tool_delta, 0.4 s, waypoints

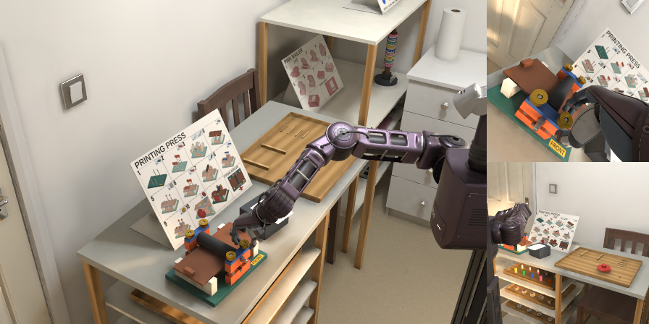R 6 1037 1163, 0 100 -1, -81 0 58, 32, tips 12 16 104, 20 61 105, 6 61 105, -8 34 53, -18 33 48. Base. Camera 1153, 0 55 84, 100 0 0

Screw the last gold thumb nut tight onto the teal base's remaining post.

R499500500501500410499t501501500i500500500m500500500r500500501l501500501 B500500500
